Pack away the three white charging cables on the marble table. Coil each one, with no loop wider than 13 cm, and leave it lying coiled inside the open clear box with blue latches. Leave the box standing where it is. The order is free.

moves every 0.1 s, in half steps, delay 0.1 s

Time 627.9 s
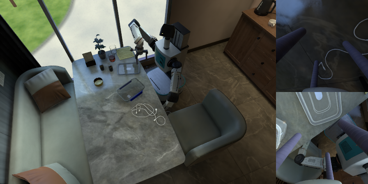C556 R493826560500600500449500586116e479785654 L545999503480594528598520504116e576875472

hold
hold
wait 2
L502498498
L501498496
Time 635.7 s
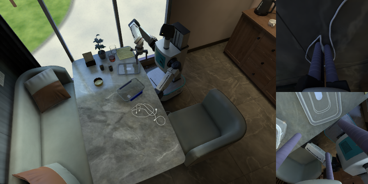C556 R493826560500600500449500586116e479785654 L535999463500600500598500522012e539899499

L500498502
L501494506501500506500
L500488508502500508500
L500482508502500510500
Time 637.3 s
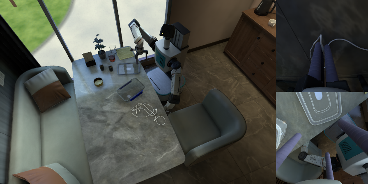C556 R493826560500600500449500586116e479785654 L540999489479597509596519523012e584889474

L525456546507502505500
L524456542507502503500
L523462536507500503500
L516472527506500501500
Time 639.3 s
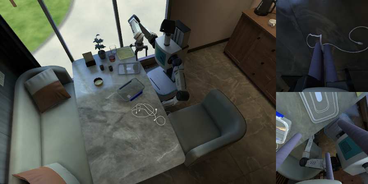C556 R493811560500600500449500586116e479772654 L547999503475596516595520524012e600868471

R502458502e499460496 L500458500e496460499
R501460504e499460496 L500458500e496460499
R501458504e500460498 L500456502e496460499
R501460504e497462497 L500460502e496462501
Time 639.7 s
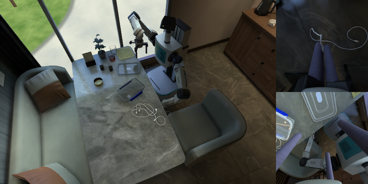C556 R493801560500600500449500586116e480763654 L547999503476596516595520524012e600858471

R500460502e497462497 L500460500e496462501
R500458502e499460496 L500458500e496460501
R501456504e502458498 L500456500e496458499
R501458504e500460498 L500458502e496460501
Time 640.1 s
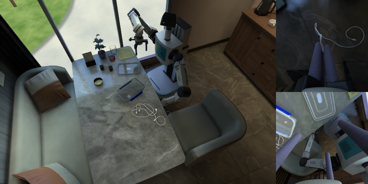C556 R493792560500600500449500586116e479754654 L547997503476596516595520524012e600849471

R500458502e499460496 L500456502e496460501
R500458502e499460496 L500458500e496460501
R501460504e499460496 L500460500e496462501
R501458504e499460496 L500456502e496458499
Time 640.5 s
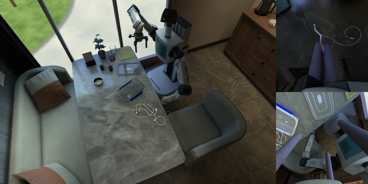C556 R493783560500600500449500586116e480744654 L547988503476596516595520524012e600840471

R501458504e499460496 L500456502e496458499
R503458503e499460496 L500458502e496460501
R502456502e501460496 L500456502e496458501
R500458502e501460496 L500456500e498458498
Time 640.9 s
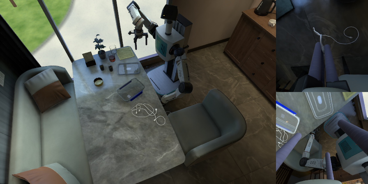C556 R493774560500600500449500586116e480735654 L547979503476596516595520524012e600831471

R501460504e499462496 L500458500e496462501
R501460504e497462497 L500460500e496462501
R501460504e497462497 L500460502e494462501
R501458504e499460496 L500458502e496460499
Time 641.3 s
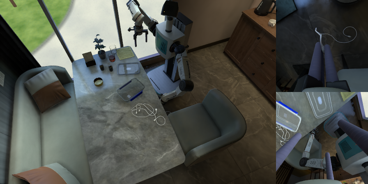C556 R493765560500600500449500586116e480726654 L547970503476596516595520524012e600822471

R500458502e499460496 L500458502e496460501
R500458502e499458496 L500458502e496460501
R501454504e501458496 L500454502e496456499
R501456504e502460498 L500456502e496458499
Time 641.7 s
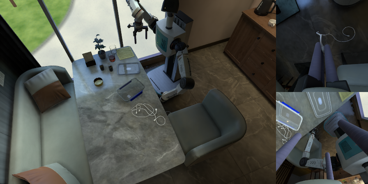C556 R493756560500600500449500586116e479717654 L547961503476596516595520524012e600813471

R501460504e499462496 L500458502e496460499
R501460504e499462496 L500458500e496462501
R501460504e499462496 L500460500e496462501
R501458504e499462496 L500460502e496462499
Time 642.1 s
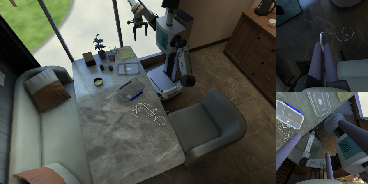C556 R493747560500600500449500586116e480708654 L547952503476596516595520524012e600804471

R501460504e499462496 L500460502e496462501
R501460504e499460496 L500458502e496460499
R501458504e499460496 L500458502e496458499
R500458502e499460496 L500458502e496460499
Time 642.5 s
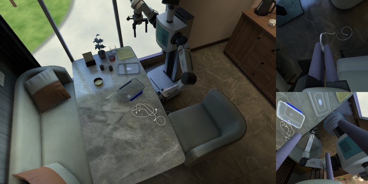C556 R493738560500600500449500586116e479699654 L547943503476596516595520524012e600795471

R500458502e499460496 L502458502e496460499
R501462504e497462497 L500460502e494462501
R501466504e495464497 L500464502e492466502
R501472504e495468497 L500472502e492472502
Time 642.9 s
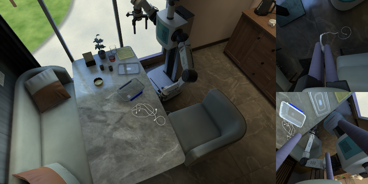C556 R493730560500600500449500586116e479690654 L547935503476596516595520524012e600786471

R501480504e497478497 L500478502e494480501
R501486504e499488496 L500484502e496488501
Le500494500
hold
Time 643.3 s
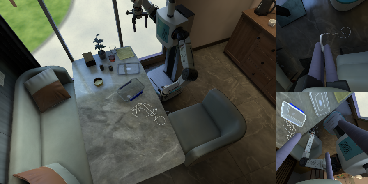C556 R493726560500600500449500586116e479685655 L547931503476596516595520524012e600782471

hold
R501496504
hold
R501492504 L500492502
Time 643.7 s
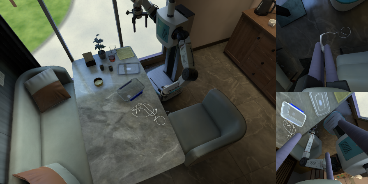C556 R493726560500600500449500586116e479685655 L547931503476596516595520524012e600782471

R501480504e501484496 L500480502e494480499
R503464503e499466496 L500464502e492466500
R503452503e501456496 L500450502e494454499
R501448504e503456495 L500446502e498450498
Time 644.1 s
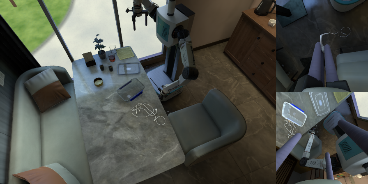C556 R493720560500600500449500586116e479681655 L547925503476596516595520524012e600777471

R501450504e503458495 L500450502e498454498
R501458504e499460496 L500458502e494460499
R501460504e499460496 L500458502e494460499
R501458504e499460496 L500458502e494460499
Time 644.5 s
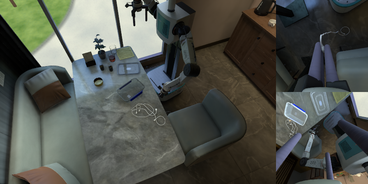C556 R493710560500600500449500586116e480671654 L547915503476596516595520524012e601767471

R501456504e501460496 L501456504e496458499
R501458504e499462496 L501458504e496460499
R501466504e495464495 L500464502e494466501
R501480504e493472495 L500478502e490478502
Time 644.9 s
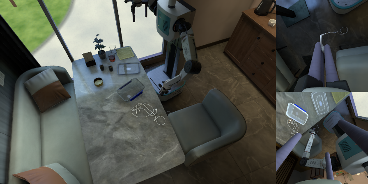C556 R493701560500600500449500586116e480662654 L547906503476596516595520524012e601758471

L500492502e492492502
Le498500500
hold
hold
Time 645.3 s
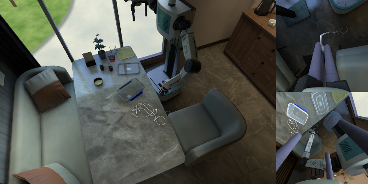C556 R492700560500600500449500586116e478659655 L547905503476596516595520524012e600755471

hold
hold
hold
hold
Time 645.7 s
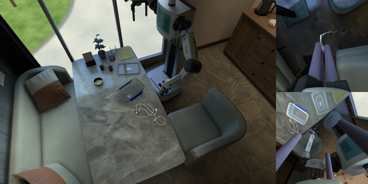C556 R493700560500600500449500586116e479659655 L547905503476596516595520524012e600755471

hold
L502486502503502505500
L505470503509502510500
L507446503515500521500
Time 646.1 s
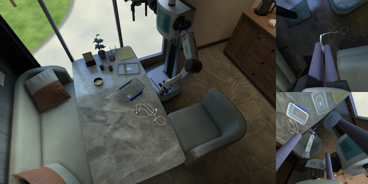C556 R492700560500600500449500586116e479659655 L548903503473595518595522524012e601754471

L507424503522498532500
L509418504524496534500
L509420504525494529500
L509424504528490522500
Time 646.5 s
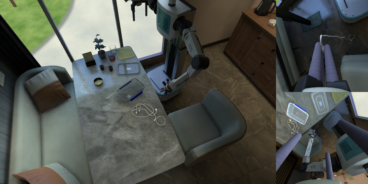C556 R493700560500600500449500586116e479658655 L549887503454583531588538530012e612744471

L509434504529484512500
L507446505530478504500
L507450503529474500500
L509454502529472493500
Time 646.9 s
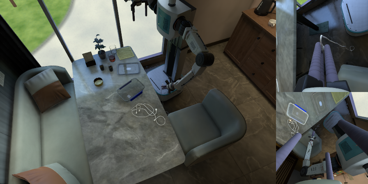C556 R492700560500600500449500586116e479659655 L551874503443572540579535550012e618736471

Re502500498 L509460502532470487500e476464493
L506464501533468482500e459460491
L506462501534464480500e464462494
L509452502544456476500e469452497
